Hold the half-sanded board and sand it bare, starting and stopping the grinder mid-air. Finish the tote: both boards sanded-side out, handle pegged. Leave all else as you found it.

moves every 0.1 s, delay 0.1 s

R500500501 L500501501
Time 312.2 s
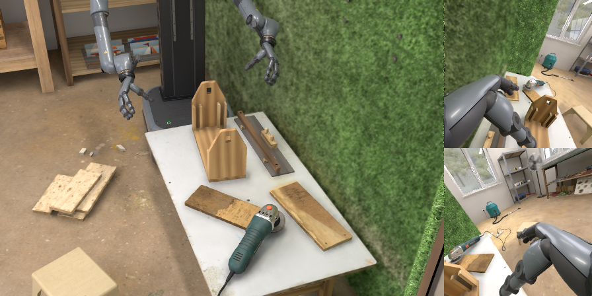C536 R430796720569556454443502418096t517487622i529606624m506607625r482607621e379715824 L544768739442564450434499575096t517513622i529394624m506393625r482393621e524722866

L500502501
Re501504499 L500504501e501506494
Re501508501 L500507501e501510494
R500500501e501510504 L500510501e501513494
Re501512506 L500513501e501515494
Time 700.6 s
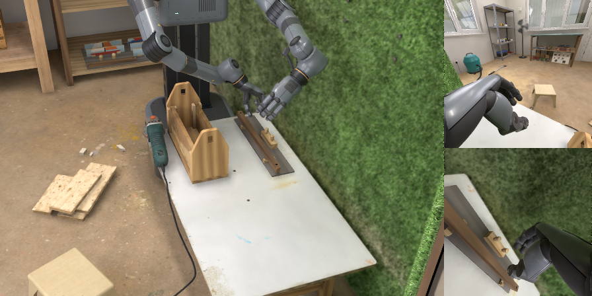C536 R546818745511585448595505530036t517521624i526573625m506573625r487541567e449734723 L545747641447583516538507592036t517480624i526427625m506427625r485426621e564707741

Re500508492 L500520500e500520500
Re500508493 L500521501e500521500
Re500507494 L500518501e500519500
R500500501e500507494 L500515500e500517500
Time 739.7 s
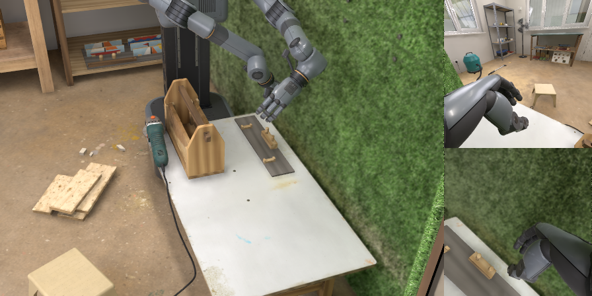C536 R564802734500600500589500546034t517521624i526572624m506572624r487541567e473699723 L545749641447583517538506592036t517480624i526427625m506427625r485426621e563708741

R500519500e500519500 L499520500e501520500
R500521499e500521500 L500521500e500522500
R500522499e500522500 L500521500e499522500
R500521500e500522500 L500521500e500521500
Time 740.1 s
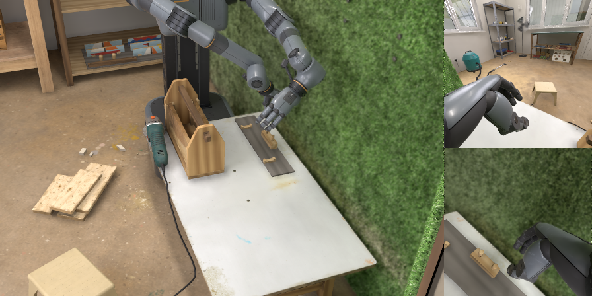C536 R564811734500600500589500546034t517521624i526572624m506572624r487541567e473708723 L545758641447583517538506592036t517480624i526427625m506427625r485426621e563717741

R500520501e500521500 L500521500e500521500
R500520500e500520500 L500520500e501521500
R500522500e500522500 L500522500e500522500
R500523500e500523500 L500522500e500523500
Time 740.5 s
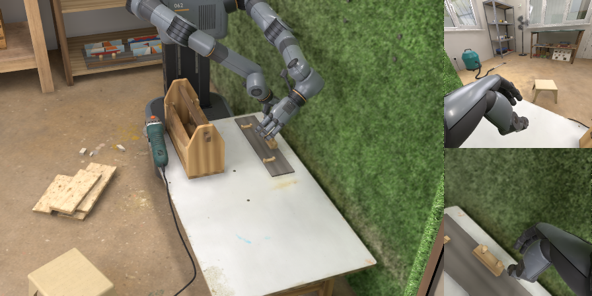C536 R564820734500600500589500546034t517521624i526572624m506572624r487541567e473717723 L545767641447583517538506592036t517480624i526427625m506427625r485426621e563726741

R500522500e500522500 L500523500e500523500
R500520500e500521500 L500521501e501523501
R500517500e500517499 L500517500e501520501
R500511500e499512499 L499510500e502516500
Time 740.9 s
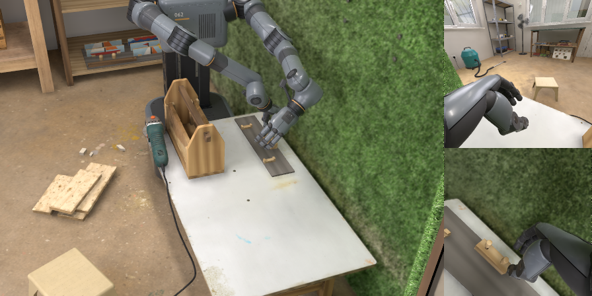C536 R564829734500600500589500546034t517521624i526572624m506572624r487541567e473726723 L545777641447583517538506592036t517480624i526427625m506427625r485426621e564736741

Re499506499 L500504500
hold
hold
hold
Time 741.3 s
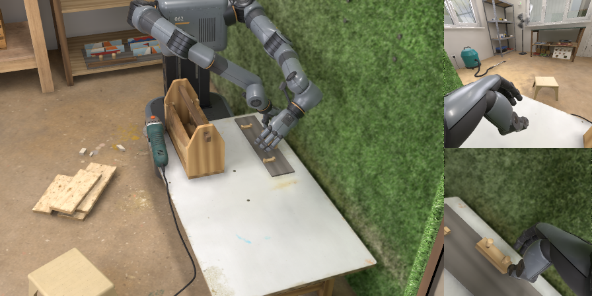C536 R564831734500600500589500546034t517521624i526572624m506572624r487541567e472729723 L545778641447583517538506592036t517480624i526427625m506427625r485426621e564740742

hold
R499512504
R499522508e501519503
R499524506e499526502
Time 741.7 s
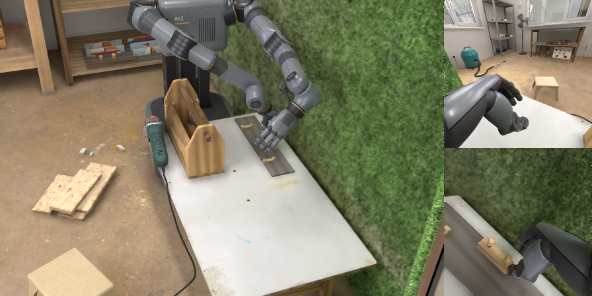C536 R564835735500600500589500546034t517521624i526572624m506572624r487541567e473731723 L545778641447583517538506592036t517480624i526427625m506427625r485426621e564740742

R500519501e496524501
R500511500
hold
hold
